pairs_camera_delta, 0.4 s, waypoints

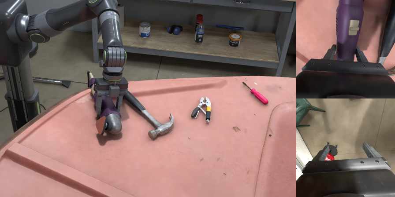R -1022 229 1603, -3 79 61, 99 12 -10, 110. L -144 41 1535, -15 87 47, 92 -6 40, 62. Camera 2316, 3 -79 -61

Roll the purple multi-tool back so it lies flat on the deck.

R: position x=+0 y=+0 z=+0 rotation rx=-0.1 ry=+0.0 rz=+0.0 | L: position x=-8 y=+2 z=+0 rotation rx=+6.1 ry=+10.6 rz=-12.2 grip=-10
